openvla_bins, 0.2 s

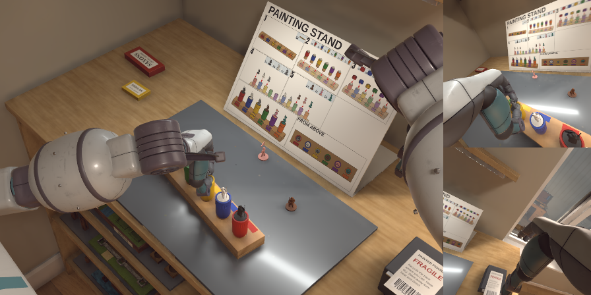R 324 -7 863, 9 65 75, 82 -48 32, 119, tips 21 -14 152, 30 130 154, 6 130 155. L -29 68 1224, 21 69 69, -8 72 -69, 9, tips 24 -36 133, 26 -76 136, 9 -54 87. Camera 997, 0 -72 -70

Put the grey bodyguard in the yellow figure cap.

128 128 128 128 128 128 255 128 128 128 128 128 128 128 128 128 128 126 130 128 128 128 28 128 129 128 127 124 128 128 128 130
